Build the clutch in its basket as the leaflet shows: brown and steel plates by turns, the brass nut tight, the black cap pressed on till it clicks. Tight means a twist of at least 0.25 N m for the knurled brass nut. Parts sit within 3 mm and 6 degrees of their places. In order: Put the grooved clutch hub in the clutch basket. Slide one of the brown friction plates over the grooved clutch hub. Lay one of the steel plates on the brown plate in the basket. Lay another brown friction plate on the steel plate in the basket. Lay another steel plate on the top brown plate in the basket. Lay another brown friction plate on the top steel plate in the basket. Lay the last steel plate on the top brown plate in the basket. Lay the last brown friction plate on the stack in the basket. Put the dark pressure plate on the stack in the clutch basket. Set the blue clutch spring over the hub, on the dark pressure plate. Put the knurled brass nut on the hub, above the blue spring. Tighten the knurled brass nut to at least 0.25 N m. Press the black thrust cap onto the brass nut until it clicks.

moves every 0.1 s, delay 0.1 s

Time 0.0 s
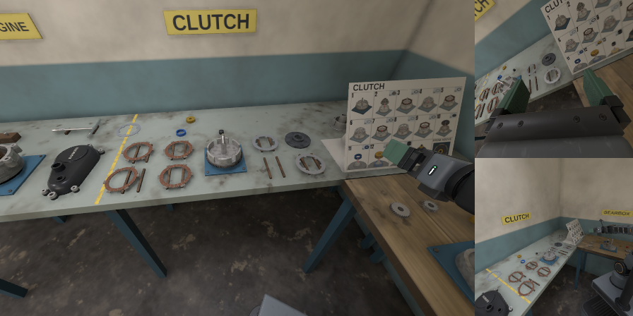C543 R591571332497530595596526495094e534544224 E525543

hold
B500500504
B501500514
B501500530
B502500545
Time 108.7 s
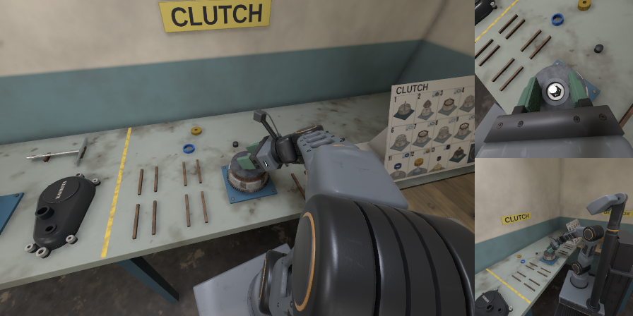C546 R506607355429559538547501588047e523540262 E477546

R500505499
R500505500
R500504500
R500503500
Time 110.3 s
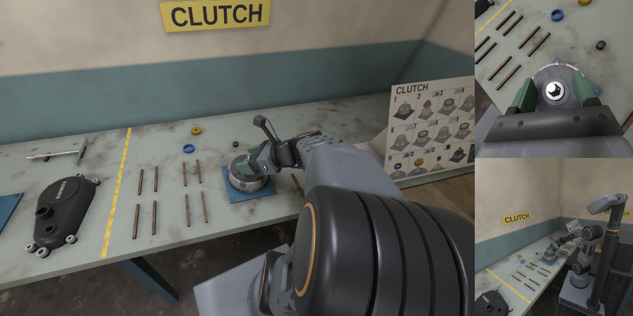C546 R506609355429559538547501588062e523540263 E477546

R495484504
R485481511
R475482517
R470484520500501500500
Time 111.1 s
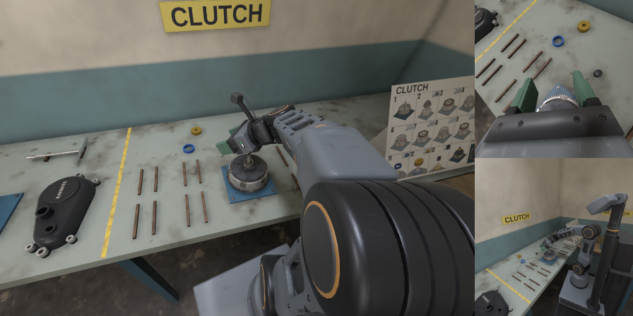C546 R489599366429559538548500588062e527540269 E477546

R471514519
R466520523501501500500
R461523527501501500500
R459525528500502500500
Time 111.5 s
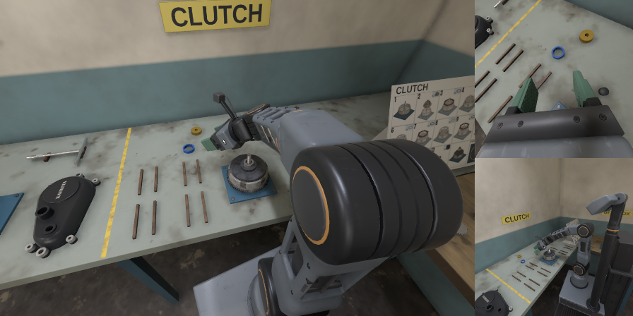C546 R475605376429559540549500587062e525540283 E477546

R459524528
R461522526501501500500
R465520523501501500500
R474517518
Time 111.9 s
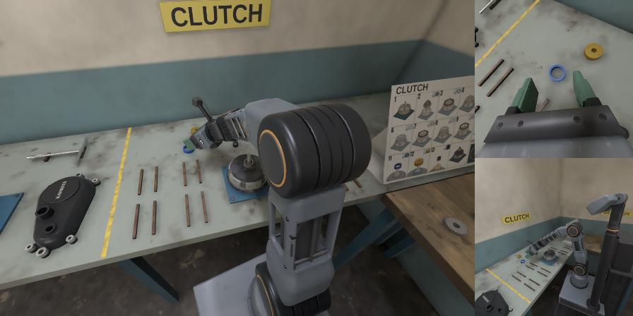C546 R458615387430559541551500586062e517543299 E477546

R482514513
R491510507
R496507503
hold
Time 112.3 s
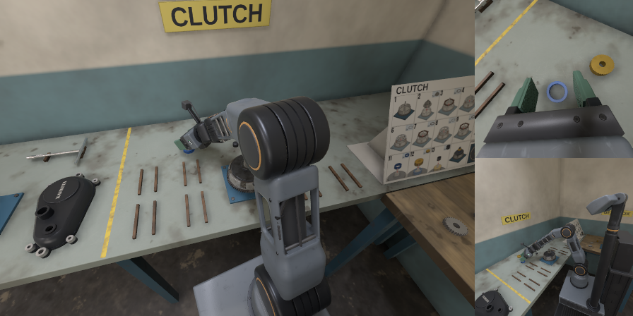C546 R451620392430559541551500586062e514546305 E477546

R499502500
hold
hold
hold
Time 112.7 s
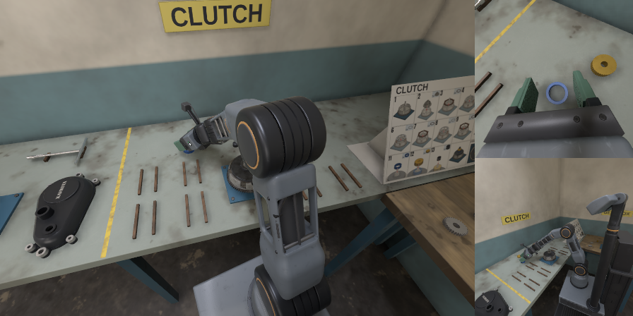C546 R451621392430559541551500586062e514546305 E477546

R500506500
R500512500
R500514500
R500511500
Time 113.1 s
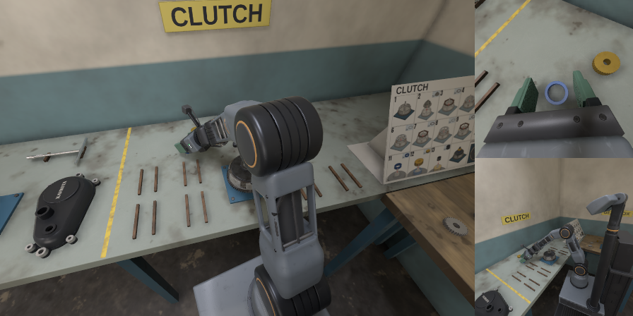C546 R451625392430558541551500586062e513547307 E477546

R500508500
R500505500
hold
hold
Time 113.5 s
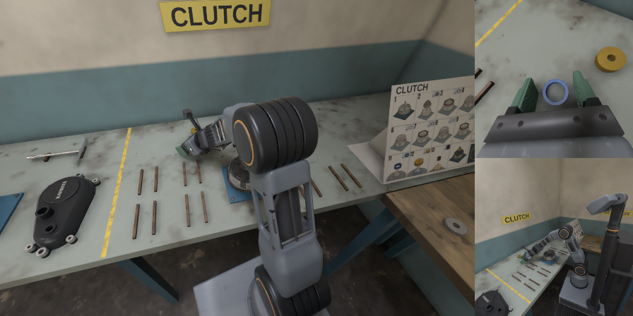C546 R451627392430558542551500586062e512548308 E477546

R500501500500500500460
R500501500500500500460
R500501500500500500460
hold
R500501500500500500460
R500501500500500500460
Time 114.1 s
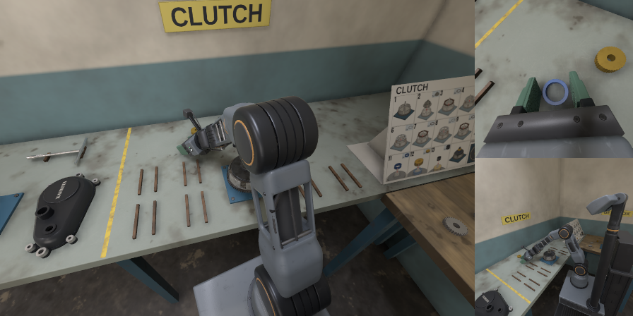C546 R451627392430558542551500586043e512548308 E477546

R500501500500500500490
R500501500500500499490
R500501500500500499490
hold
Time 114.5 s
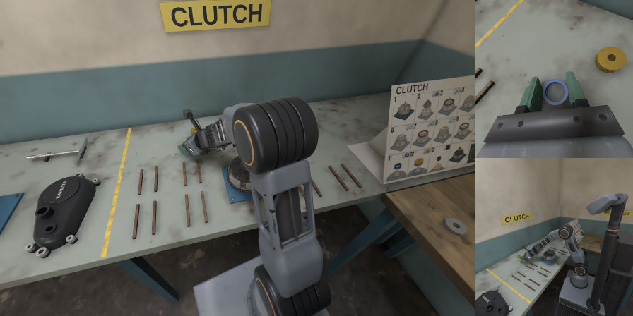C546 R451627392430558542551500586042e512548308 E477546

hold
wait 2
R502492499
R506482497500500500500
R516474490
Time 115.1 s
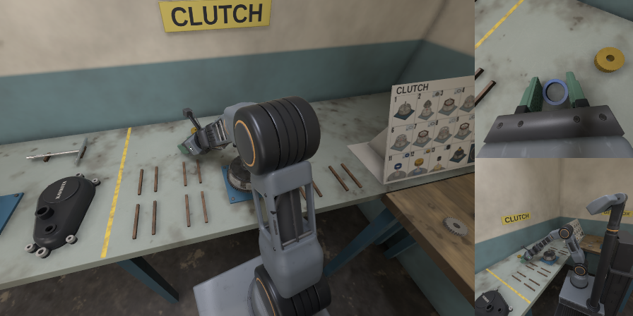C546 R452624391430558542551500586042e514546306 E477546

R526472483
R534473478500499500500
R537475475
R538476474
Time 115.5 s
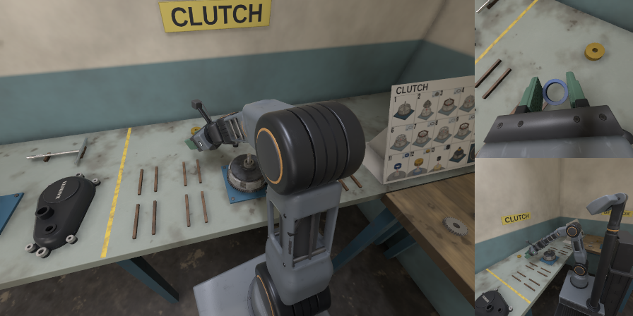C546 R465612382430558541551500586042e521541291 E477546

R539475474500499500500
R539476474
R539476474499498500500
R539477474
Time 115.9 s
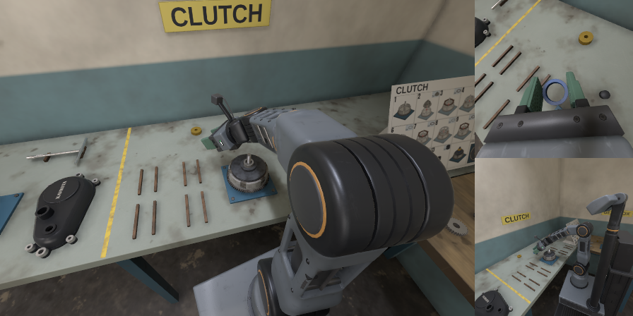C546 R482602371429558540549500587042e526539274 E477546

R539478475
R534482477500499500500
R528486481
R524493484
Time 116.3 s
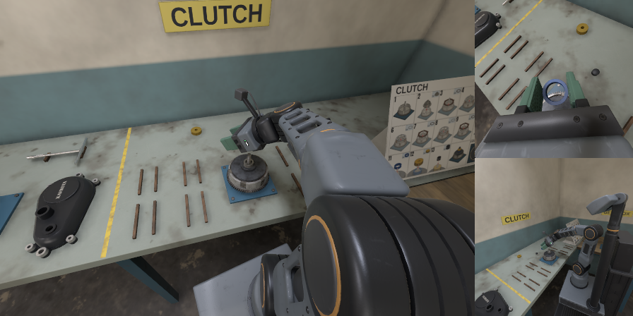C546 R496594361429558539548500588042e525541261 E477546

R522499486500499500500
R518507488
R514514491
R509518494
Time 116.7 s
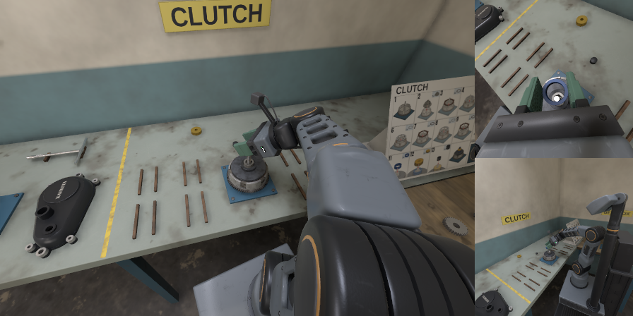C546 R504596356428558539547500588042e522541258 E477546

R504519498
R501515499
R501509500
R501504500
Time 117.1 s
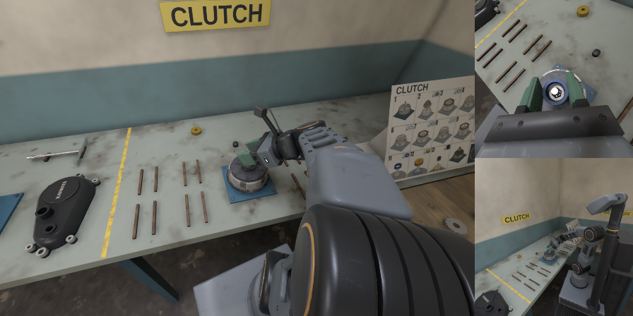C546 R506603355428558539547500588042e522541260 E477546

R500502500
hold
hold
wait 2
R500501500502500499500
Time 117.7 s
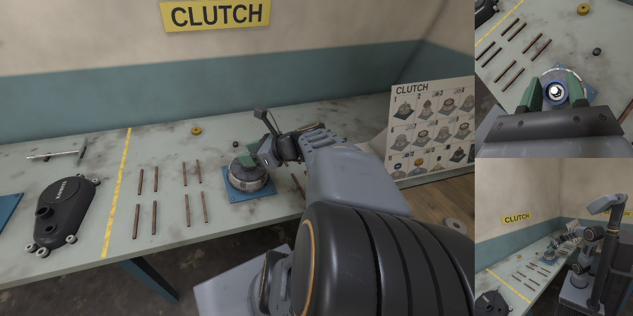C546 R506603355428558539547500588042e522541260 E477546

R499502500502500498500
R499503500
R500504500
R500505499
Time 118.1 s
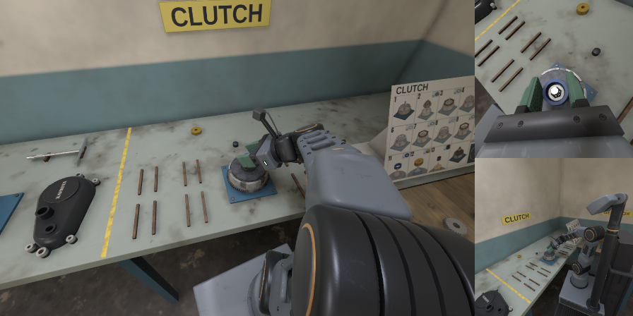C546 R505604355429558540547497588042e523541260 E477546

R500505499
R500505500
R500505500
R500504500
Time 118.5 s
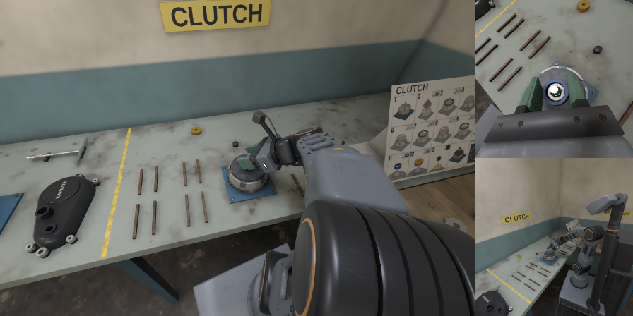C546 R505607355429558540547497588042e523541261 E477546

hold
hold
hold
R500500500500500500516
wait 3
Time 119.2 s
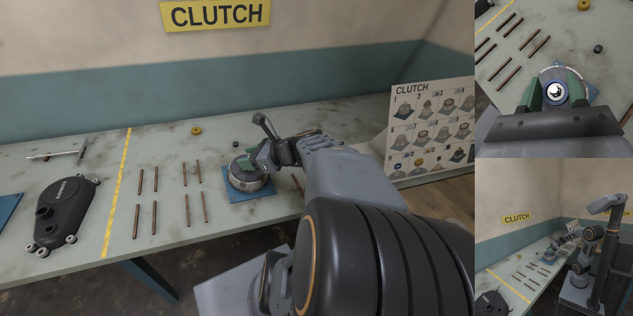C546 R505607355429558540547497588042e523541261 E477546

hold
hold
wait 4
R500499500
R500494500e500494501
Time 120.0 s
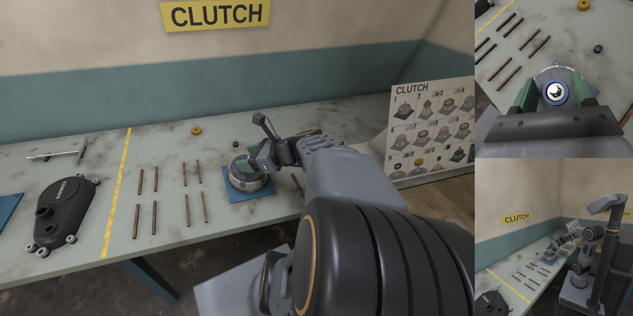C546 R505607355429558540547497588058e523541261 E477546

R500485500e500485501
R500478500e500479500
R500474500e499478498
R500474500e499479498
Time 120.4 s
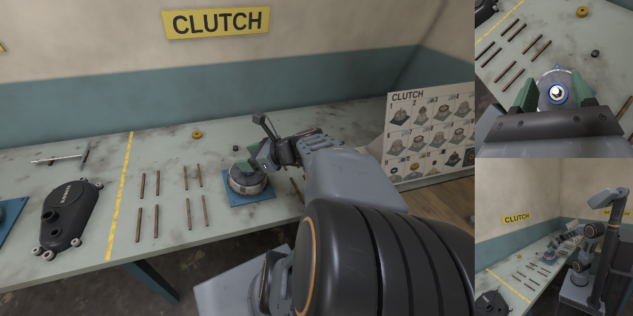C546 R505606355429558540547497588058e523541260 E477546

R500476500e500479499
R500479500e500479501
R500479500e500479501
R500480500e500479502
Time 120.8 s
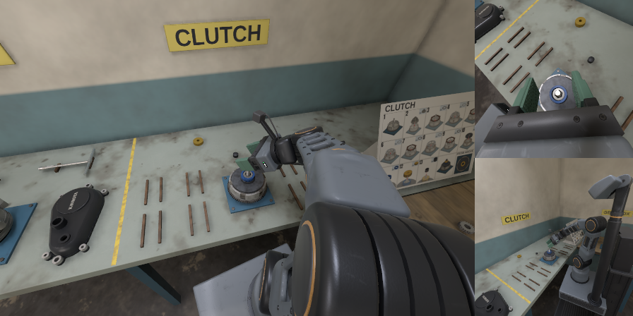C546 R505605355429558540547497588058e523541260 E477546

R500485500e501478504
R500493500e501486504
hold
hold
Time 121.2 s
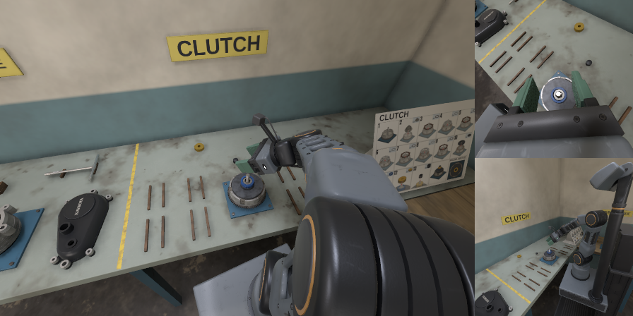C546 R505608355429558540547497588058e523541261 E477546

hold
hold
R496503505500497498500
R492506510499494496500
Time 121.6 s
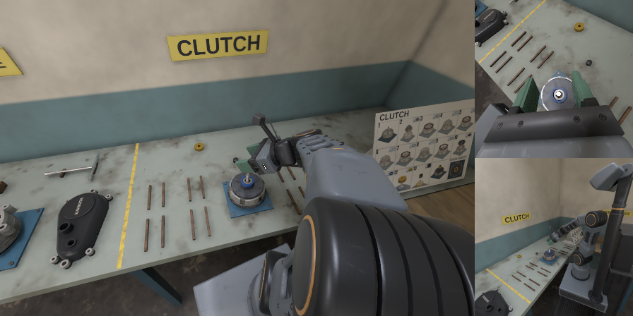C546 R505608356429559539546497589058e523540262 E477546

R487510515497490494500
R484512518496488492504
R481514521496486491500
R481515523497485490500
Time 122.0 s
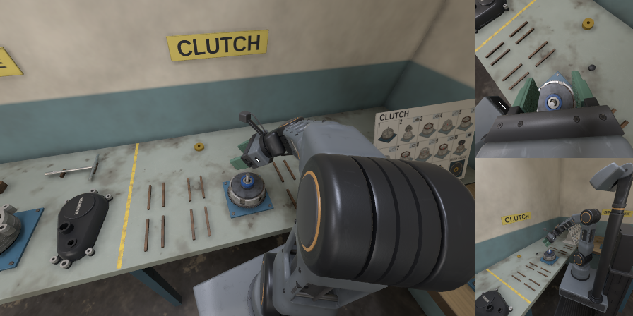C546 R498613363431569523530497595058e526539276 E477546

R481515523498485489500
R481515523498486489500
R480515523498486490500
R481515524499485490500
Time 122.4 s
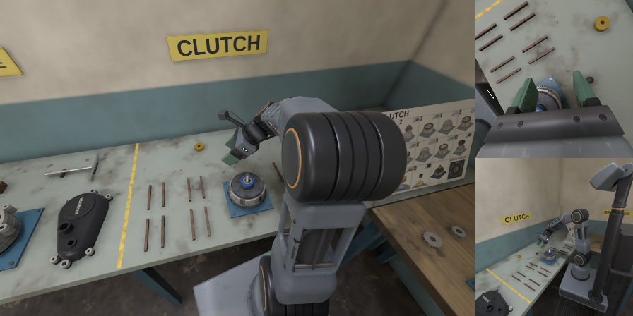C546 R490620373440580506508498600062e525542294 E477546

R481514525500485489500
R481514524501485489500
R481515524501486490500
R482515525502486490500
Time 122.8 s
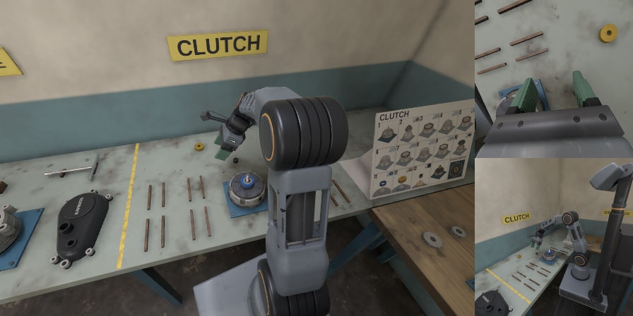C546 R481626384453588495485498599062e519548310 E477546

R482514525502485490500
R481514525503485489500
R481515525504486490500
R481515525504486490500
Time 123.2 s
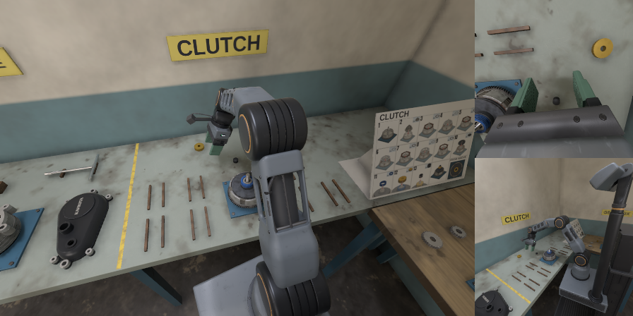C546 R473632394470595490464498593062e512557323 E477546

R481514526505485490500
R481514527505485491500
R481514526506485491500
R482514526506486491500
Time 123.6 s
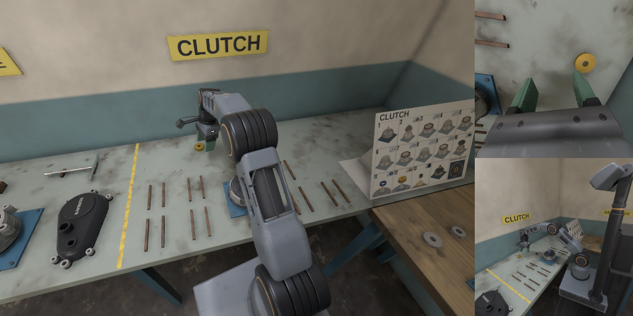C546 R465639405486599492444499583062e503570333 E477546

R482513524506487492500
R484513523506488493500
R487511518505490495500
R491509513504493497500
